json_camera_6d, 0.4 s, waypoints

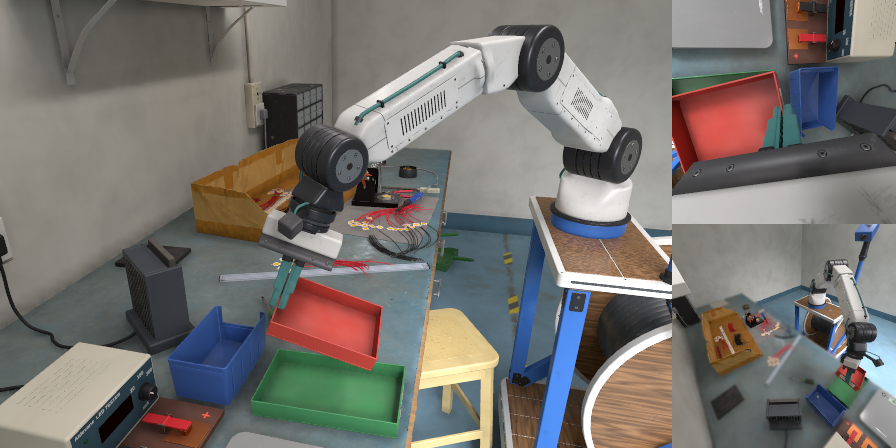R -84 111 715, -35 91 21, -94 -34 -5, 1. Camera 538, 0 -93 -37
{"arm": {"position": [-0.084, 0.111, 0.715], "rotation": [-0.028, 0.219, -0.975, -0.937, -0.345, -0.050], "gripper": 0.001}}

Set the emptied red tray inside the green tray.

{"arm": {"position": [-0.074, 0.197, 0.746], "rotation": [-0.201, -0.003, -0.980, -0.976, -0.083, 0.200], "gripper": 0.000}}
